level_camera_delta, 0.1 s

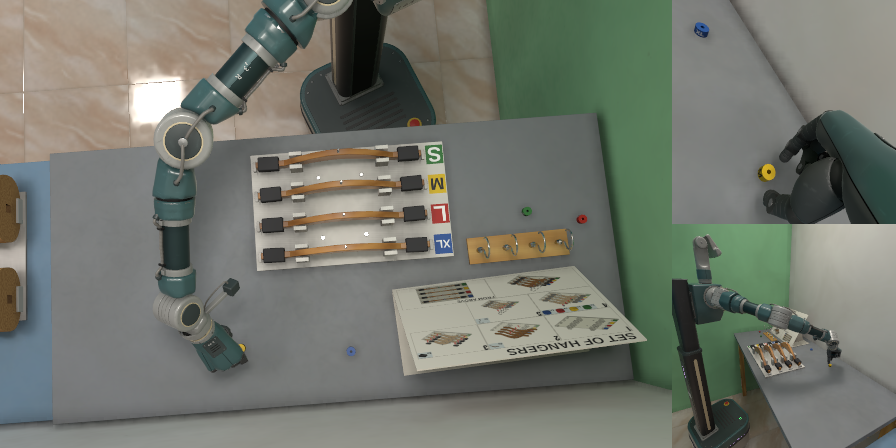R -226 1289 -92, 0 100 -1, 57 -1 -82, 20, tips 15 23 124, 15 72 125, 6 43 74, -10 40 66, -22 39 60. Base. Camera 2119, 0 99 13, 100 1 0

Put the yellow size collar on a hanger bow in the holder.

R504515494500501500500t500500500i500500500m500500500r500500500l500500500 B500500500
